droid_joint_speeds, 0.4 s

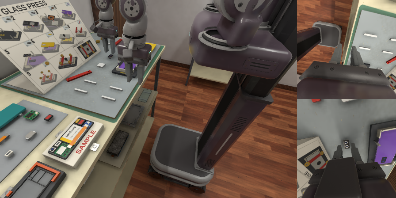R joints -17 61 18 58 0 42 107, 551 -37 893, 1 0 -100, -100 0 -1, 30. L joints 11 16 37 124 2 4 -103, 299 234 949, -1 0 -100, 100 0 -1, 30. Torso joints 796. Base. Camera 141 636 1253, 18 -71 -68, -95 -30 6

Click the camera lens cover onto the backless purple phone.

[0.00, 0.15, 0.01, -0.08, 0.00, -0.07, 0.01, 0.68, 0.00, 0.00, 0.00, 0.00, 0.00, 0.00, 0.00, 0.68, 0.000, 0.000, 0.000, 0.000]
